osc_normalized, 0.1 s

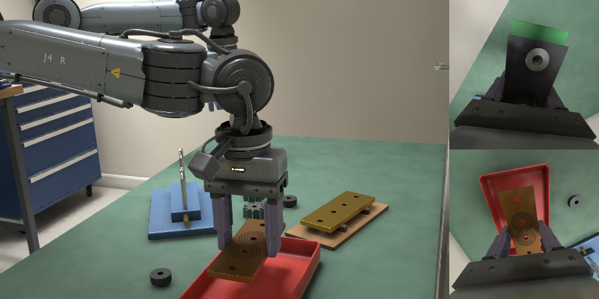R 337 -327 932, 0 1 -100, -88 47 1, 56. L 376 222 1000, 0 0 -100, 100 -1 0, 60. Base. Camera 258 -910 1237, 9 95 -29, 99 -11 -6

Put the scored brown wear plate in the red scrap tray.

[0.000, 0.001, -0.003, -0.006, 0.003, -0.004, 0.03, 0.000, 0.000, 0.000, 0.000, 0.000, 0.000, -0.07, 0.000, 0.000, 0.000]
